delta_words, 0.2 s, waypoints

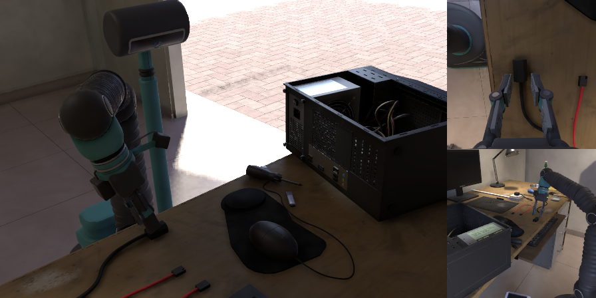R -171 506 737, 26 96 13, 61 -6 -79, 30. Camera 546, -3 45 89, 100 6 0

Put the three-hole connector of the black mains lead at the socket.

R down 20 away 1 tipaway 3 tipleft 1 open 13
